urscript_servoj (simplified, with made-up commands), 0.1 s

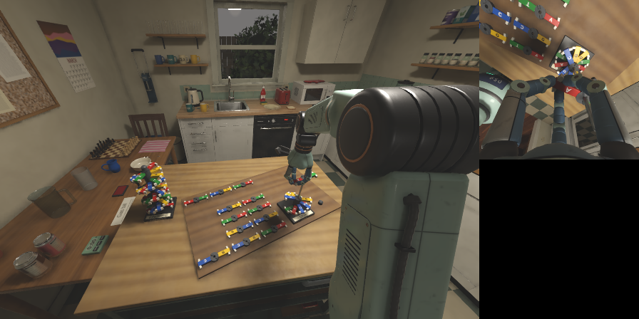R joints 32 14 97 3 64 58, 403 -243 1126, 0 0 -100, -1 -100 0, 14, tips 0 -14 146, 13 7 146, -14 8 146. Torso joints 303. Base. Head -25 35. Camera 50 173 1573, 75 -35 -57, -42 -91 0
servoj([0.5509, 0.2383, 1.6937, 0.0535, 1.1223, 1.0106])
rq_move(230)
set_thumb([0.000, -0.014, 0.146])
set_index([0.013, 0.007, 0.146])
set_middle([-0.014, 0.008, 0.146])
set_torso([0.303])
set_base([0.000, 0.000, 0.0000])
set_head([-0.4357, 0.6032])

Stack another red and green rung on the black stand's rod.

servoj([0.5446, 0.2952, 1.7801, 0.0576, 0.9765, 1.0076])
rq_move(255)
set_thumb([0.000, 0.000, 0.139])
set_index([-0.004, -0.004, 0.135])
set_middle([0.002, -0.003, 0.136])
set_base([0.000, 0.000, -0.0001])
set_head([-0.4333, 0.6035])
